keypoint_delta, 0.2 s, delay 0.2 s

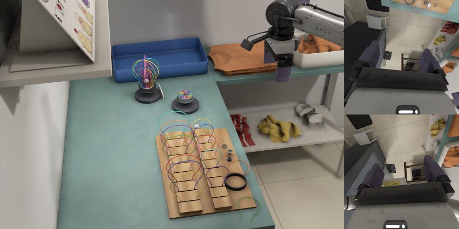R 415 615 1446, 0 100 0, -13 0 99, 94. L 275 649 1070, 0 100 0, -13 0 99, 94. Base. Camera 1976, -2 60 80, 100 3 0

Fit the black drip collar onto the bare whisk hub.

R500500500 L500500500 B522500500
